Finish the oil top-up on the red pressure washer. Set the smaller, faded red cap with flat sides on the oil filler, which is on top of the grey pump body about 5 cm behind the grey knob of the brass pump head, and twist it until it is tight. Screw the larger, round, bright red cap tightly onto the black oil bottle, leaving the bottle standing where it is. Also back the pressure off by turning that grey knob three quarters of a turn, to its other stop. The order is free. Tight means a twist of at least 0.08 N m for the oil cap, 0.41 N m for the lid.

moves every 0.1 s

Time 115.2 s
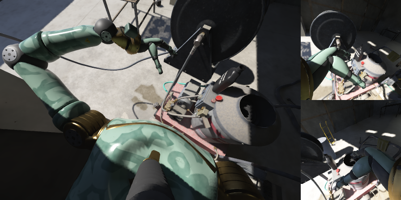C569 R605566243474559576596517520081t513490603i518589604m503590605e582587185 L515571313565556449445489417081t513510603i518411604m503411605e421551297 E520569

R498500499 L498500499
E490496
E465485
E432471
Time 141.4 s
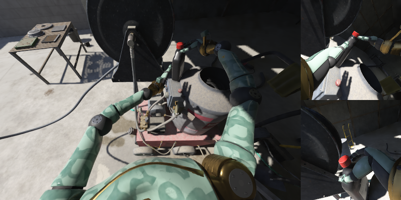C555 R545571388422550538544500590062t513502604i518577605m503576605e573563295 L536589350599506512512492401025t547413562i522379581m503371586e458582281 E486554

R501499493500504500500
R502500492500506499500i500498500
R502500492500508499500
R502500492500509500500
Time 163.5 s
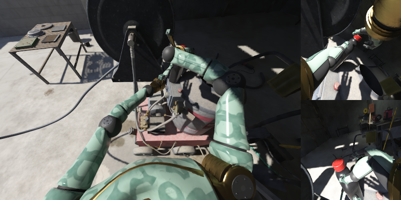C555 R543571378502550587600500498062t513502604i518577606m503576605e554551299 L538589354599506511512493401025t547413562i522379581m504371585e467581280 E486554

hold
R501500500500496500500 L496499494500499500500
R503500503500490500500 L495500492
R504500506500486500500 L495500491
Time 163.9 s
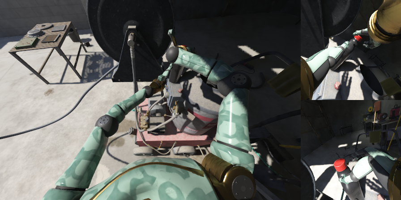C555 R543571379496550586600500505062t513502604i518577606m503576605e557551298 L537589353599506512512492401025t547413562i522379581m504371585e464581280 E486554

R505500508500483500500 L495499491
R506500509501481500500 L494499491
R505500509501482500500t500501500i500499500m500499500 L494500491
R502500509500487500500t500506500i500498500m500498500 L494500492
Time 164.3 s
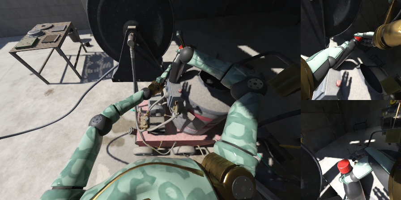C555 R545572385471550582594500533061t513502604i518576606m503576605e566553295 L535589350599506512513493401025t547413562i522379581m504371585e458582281 E486554

R499500508500491500500t500502500 L495499493
R498500506t500506500i500498500m500498500
R498499503t500499500i500499500m501500500
R498499500500500500500m500501500
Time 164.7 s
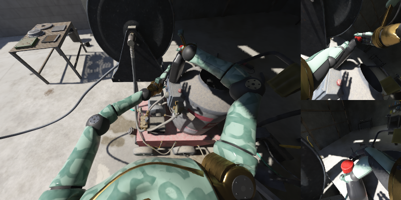C555 R544572388466550580592500539055t513507604i518574606m503574605e567554296 L535589349599506512513492401025t547413562i522379581m504371585e456582281 E486554

Rm500501500
hold
Rt500504500i500497500m500496500
R499500498t500512500i500490500m500488500
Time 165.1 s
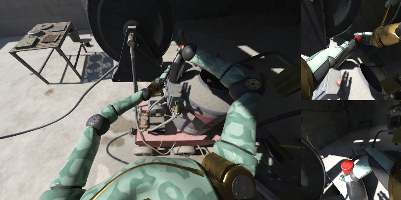C555 R544572388466550580592500539054t513507605i518573606m504573605e566554296 L535589349599506512512492401025t547413562i522379581m504371585e456582281 E486554

Rt500512500i500489500m500488500 L498500497
Rt500511500i500489500m500488500
Rt500510500i500487500m500488500
Rt500504499i500496499m500498499
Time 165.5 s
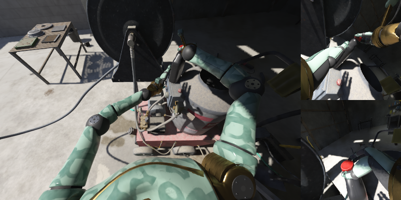C555 R544572388467550580592500539035t513515605i518562606m504562606e566554296 L535589349599506512512492401025t547413562i522379581m504371585e456582281 E486554

Rt502519495i499488497m500495498
Rt503533488i499481493m500491496
Rt504535486i499477492m500488496
Rt504536485i499474491m500484495
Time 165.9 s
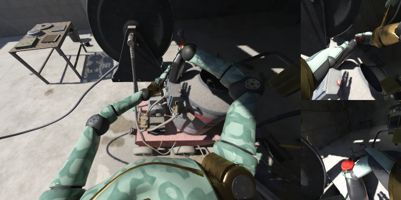C555 R544572388467550580592500539032t513518604i517562605m503563605e566554296 L535589349599506512512492401025t547413562i522379581m504371585e456582281 E486554

hold
L499499497
hold
hold
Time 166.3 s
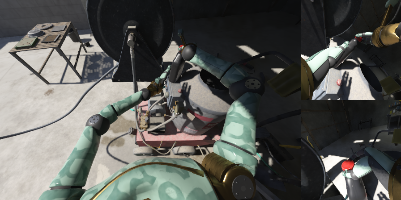C555 R544571388467550580592500539032t513518604i516562605m502562605e566554296 L534589349599506512512492401025t547413562i522379581m504371585e456582281 E486554

hold
L499499498
L499500499
hold
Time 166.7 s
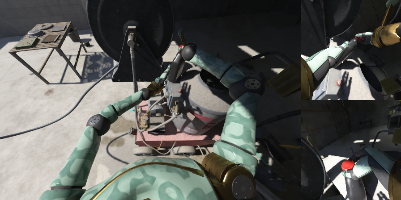C555 R544571388467550580592500539032t513518604i516562605m502562605e566554296 L535589349599506512512492401025t547413562i522379581m504371585e456582281 E486554

Rt503535485
hold
hold
R499499497
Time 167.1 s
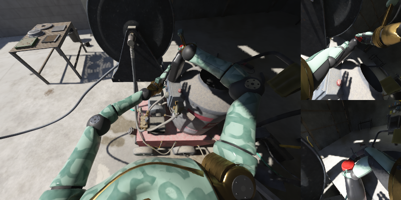C555 R544571388467550580592500539032t513518604i516562605m502562605e566554296 L535589350599506512512492401025t547413562i522379581m504371585e456582281 E486554

R499497498
R499495498 L499499497
R499494497
R499493495501498500500
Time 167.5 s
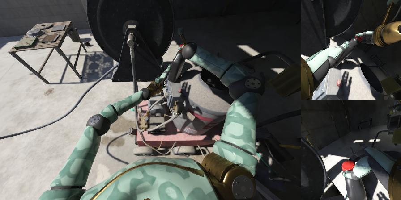C555 R544571387466550580592500539032t511517604i516561605m502562605e566553295 L535589349599506512512492401025t547413562i522379581m504371585e456582280 E486554

R499492493501497500500 L498498495500500500500
R499493491500495500500
R499496490500493500500e509506498
R499496488501492500500
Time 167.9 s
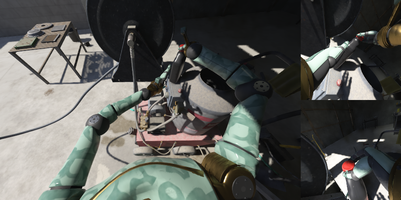C555 R543569385459550576588500547032t510517604i516561605m502562605e570554293 L534589349599507512512492401025t547413562i522379581m504371585e456581280 E486554

R499497487501491500500
R499497486500490500500
R499498485500490500500
R500499486500491500500
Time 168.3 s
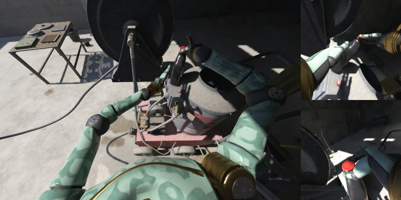C555 R543569380449550570581500559032t510517604i516561605m502562605e577555289 L534589349599507512512492401025t547413562i522379581m504371585e455581280 E486554

R501499487500493500500
R501499488500494500500
R500500489500495500500
R500500491500497500500
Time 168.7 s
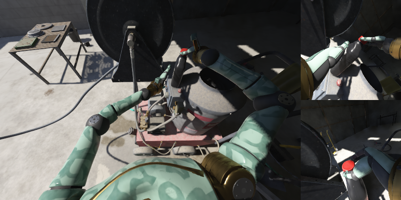C555 R543570376443550565576500565032t510517604i516561605m502562605e581557286 L534589349599507512512492401025t547413562i522379581m504371585e455582280 E486554

R500500492
R500500494
R499501496
R499501497
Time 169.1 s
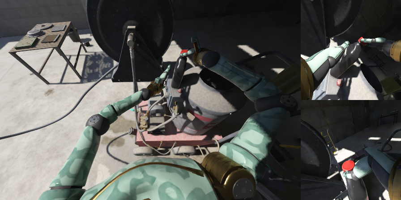C555 R544571375443550565575500566032t510517604i516561605m502562605e583558285 L534589349599507512512492401025t547413562i522379581m504371585e455582280 E486554

R499501497
R499501497
R499503498t504528491i501481495m502489497
R499504498t501510498i501493499m501496499
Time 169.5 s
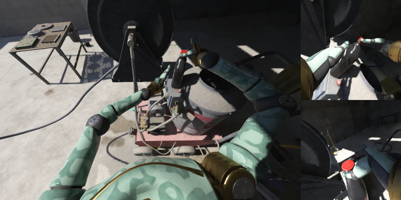C555 R544572376443550565575500566032t511517604i517561605m503562605e583558286 L534589349599506512512492401025t547413562i522379581m504371585e456582281 E486554

Rt499499500i499501500m499501500
Rt499498500i499502500m499502500
R500502499t499497500i499503500m499503500
R500501499t499496500i499503500m500504500
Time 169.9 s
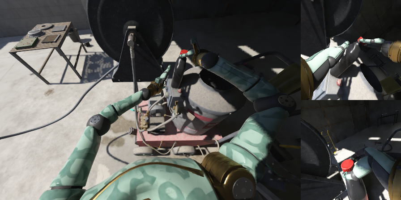C555 R544572376443550565575500566039t511514604i516566606m502566606e583558286 L535589350599507512512492401025t547413562i522379581m504371585e456582281 E486554

R500498498500500500500t500489499i500511499m500511499
Rt501485500i501518499m501517500
R499497497t502488500i502514499m501511500
Ri501504500m501504500
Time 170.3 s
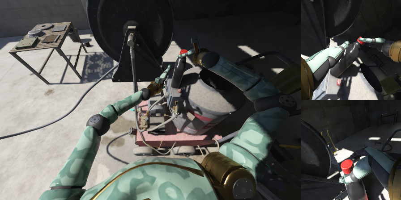C555 R544571376443550565575500566067t511501604i517581605m503580606e583558286 L534589350599506512512492401025t547413562i522379581m504371585e456582281 E486554

Rt501498500i501498500
R499500498
hold
hold
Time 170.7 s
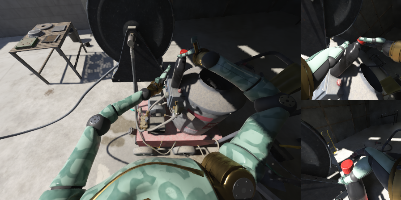C555 R544571376443550565575500566068t512499604i518579605m503580605e583558286 L534589350599507512512492401025t547413562i522379581m504371585e456582281 E486554

R499500500500490500500t500503500i500497500m500497500 L501499498
R500501502499479500500t500506501i500496501m500498500 L504499498500500499500
R502501503500476500500t500503500i500498500m500497500 L506499498
R502500503501477500500t500505500i500496500 L506500498
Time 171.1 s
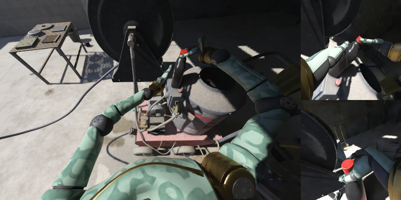C555 R544572377427550546554501584061t513503605i518576606m503577605e584559285 L537589350599506512512492401025t547413562i522379581m504371585e459582281 E486554

R501500502501477499500t500501500i500499500m500497500 L505499499
R499499500501477499500t500503500i500498500 L504499499
R497498498501485500500t500510500i500494500m500495500 L504499498
Rt500506500i500493500m500493500 L503499497
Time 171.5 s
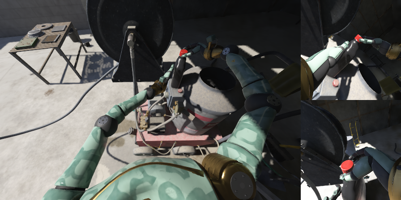C555 R544572378418550526531500595050t513509605i518571605m503573605e581563289 L539589351599506512512492401025t547413562i522379581m504371585e462582280 E486554

Rt500510500i500489500m500488500 L501499496
Rt500510500i500488500m500488500
Rt500510500i500488500m500488500
Rt500500499i500497500m500495500 L499499497
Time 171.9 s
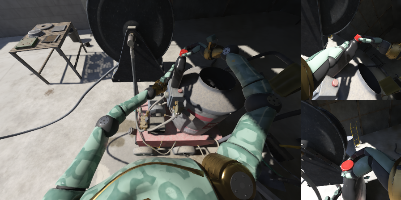C555 R544572377418550526531500595035t513515605i518562606m503562606e581563289 L540589351599506512512492401025t547413562i522379581m504371585e463582280 E486554

Rt501507498i500495498m500498498
Rt501516496i500491497m500497498 L498499496
Rt501520496i499488497m500495498
Rt501518496
